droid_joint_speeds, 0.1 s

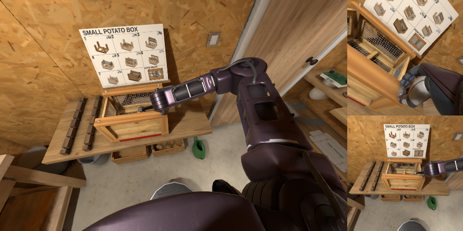R joints 91 26 -109 115 45 -80 106, 488 -25 237, 0 1 -100, 99 -13 0, 19, tips 7 23 104, 20 53 105, 7 56 106, -8 34 53, -18 33 48. Torso joints 870. Base. Head -11 54. Camera 122 -14 701, 57 -12 -81, -20 -98 0

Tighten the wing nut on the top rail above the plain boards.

[0.11, -0.12, -0.10, -0.07, 0.16, -0.11, 0.34, 0.95, 0.003, -0.013, 0.004, 0.000, 0.000, 0.000, 0.001, 0.010, 0.002, -0.001, 0.000, -0.009, -0.002, -0.001, -0.009, -0.006, 0.000, 0.000, 0.00, 0.00, 0.00]
